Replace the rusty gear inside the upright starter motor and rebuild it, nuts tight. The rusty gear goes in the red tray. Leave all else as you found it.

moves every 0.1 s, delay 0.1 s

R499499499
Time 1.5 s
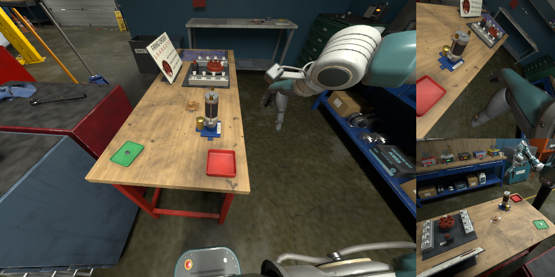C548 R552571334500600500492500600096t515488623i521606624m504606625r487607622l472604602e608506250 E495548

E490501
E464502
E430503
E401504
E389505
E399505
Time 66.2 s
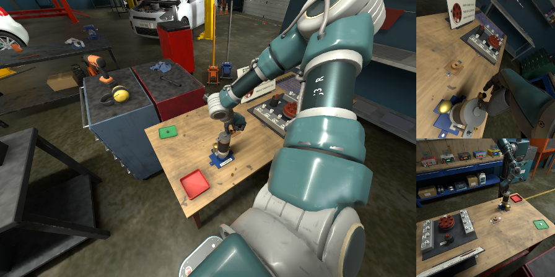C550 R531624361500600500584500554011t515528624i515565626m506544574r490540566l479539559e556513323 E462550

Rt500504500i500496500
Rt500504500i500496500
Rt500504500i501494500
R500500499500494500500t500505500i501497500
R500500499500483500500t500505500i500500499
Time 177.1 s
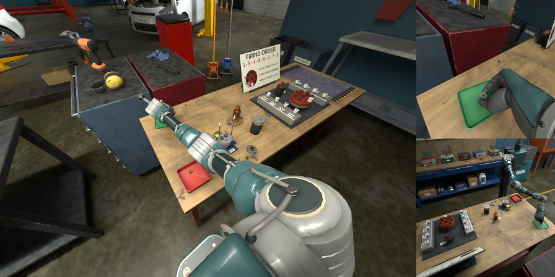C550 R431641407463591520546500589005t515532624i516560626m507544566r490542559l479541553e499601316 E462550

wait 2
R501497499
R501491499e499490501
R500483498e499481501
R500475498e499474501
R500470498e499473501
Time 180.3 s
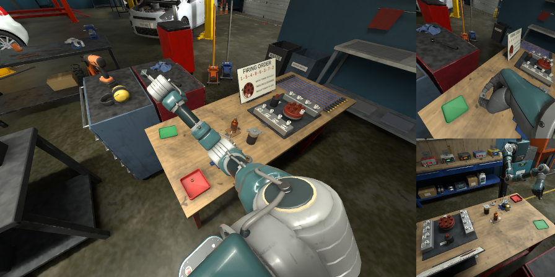C550 R461604387467590527562499579004t516532624i516559625m507544564r490543557l478542552e520611316 E462550

R545491467500505499500m500501499
R542494469500505499500e513520480
R542498470500505499500e487531462
R545502467500505499500e473536450
R548507465500506499500e480532450
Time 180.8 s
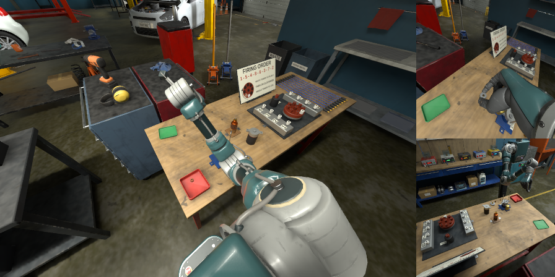C550 R480601374468590529567500574005t516532624i516559625m507545563r490543556l478542551e525619307 E462550

R550510465500506499500e496525457
R550514467500506499500e511522461
R549518467500506499500e522519462
R546523468500506499500e529518459
R543527469500506499500e531516453
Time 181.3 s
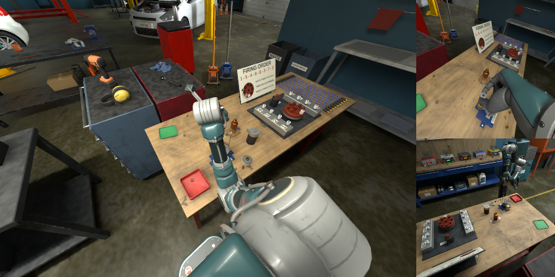C550 R505607358471590532574500567005t516532624i516559625m507545563r490543556l478542551e524633286 E462550

R539533471500506499500e530514446
R536538474500506499500e529510439
R530545478500506500500e537504439
R525549482500506500500t502508498i501493498r500500499e550495446
R516549487499505500500t501505499i500496499m500499501r500500501l501499501e554490461
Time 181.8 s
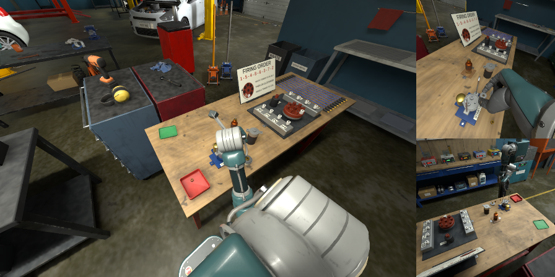C550 R526627345475590535581500558005t516532624i516559625m507545563r490543556l478542551e546638253 E462550

R509543492499504500500m500499502e547487477
R503529496500503500500i500495499m500499503r500499502l501499502e531491490
R500514498e515495496
Ri501494498r500499501
Rm500500501r500500501l500500501
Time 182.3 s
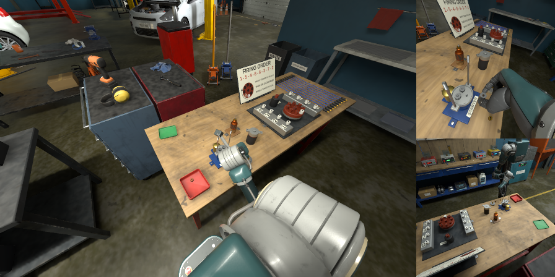C550 R529643342477591536584500554005t516532624i515560626m507544565r490542558l479541553e558634246 E462550

hold
hold
hold
R499499500
hold
